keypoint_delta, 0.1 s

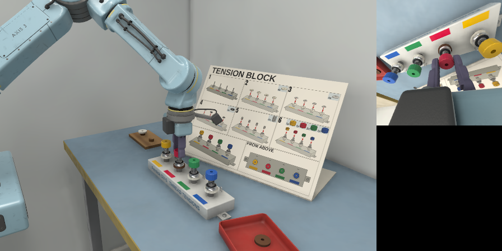R -18 336 734, 0 100 -1, -39 0 92, 25. Camera 427, 0 34 94, 100 0 0

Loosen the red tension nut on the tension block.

R505500503497500532501500473
